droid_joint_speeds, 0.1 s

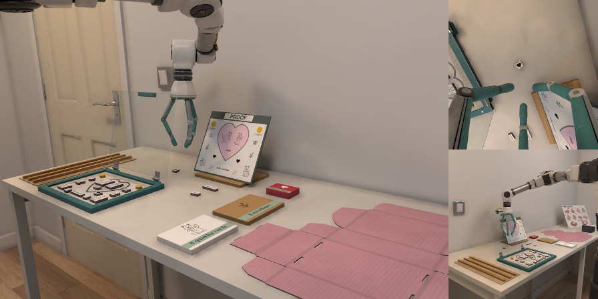R joints 91 82 -115 78 -81 70 -80, 424 -562 107, -5 7 -100, -29 -96 -6, 40, tips 0 -26 200, 22 14 200, -22 13 200. Torso joints 498. Base. Camera -887 -423 394, 95 -20 -23, -22 -98 -4

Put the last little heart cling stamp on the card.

[-0.11, -0.36, -0.28, -0.15, -0.02, -0.49, 0.21, 0.77, 0.000, 0.000, 0.000, 0.000, 0.000, 0.000, 0.000, 0.000, 0.000, 0.007, 0.000, 0.000, 0.00]
